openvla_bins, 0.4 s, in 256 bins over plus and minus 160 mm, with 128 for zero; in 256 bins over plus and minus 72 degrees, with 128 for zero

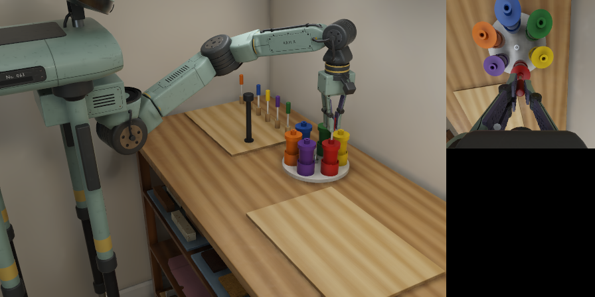R 303 -71 1386, 3 89 46, 96 -15 23, 13. Base. Camera 747, -3 -89 -45

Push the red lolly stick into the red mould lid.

129 145 137 128 128 128 22 128 128 128
